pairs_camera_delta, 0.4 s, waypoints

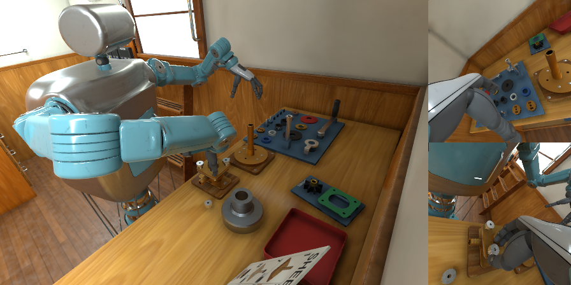R -1 83 714, 9 84 53, -14 -52 84, 30, tips 15 24 124, 23 69 126, 6 69 125. L 137 -204 959, 9 84 53, -94 -9 31, 96, tips 15 12 123, 21 -106 124, 4 -106 125. Base. Camera 1397, -9 -84 -54

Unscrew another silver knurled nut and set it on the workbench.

R: position x=+1 y=+6 z=+4 rotation rx=+0.2 ry=+0.1 rz=-0.2 grip=-13 thumb thumb_x=+0 thumb_y=+5 thumb_z=+0 index index_x=+0 index_y=-9 index_z=+0 middle middle_x=+0 middle_y=-6 middle_z=+0 | L: position x=+0 y=+0 z=+0 | base forward=+0 left=+0 turn_left=+0.0
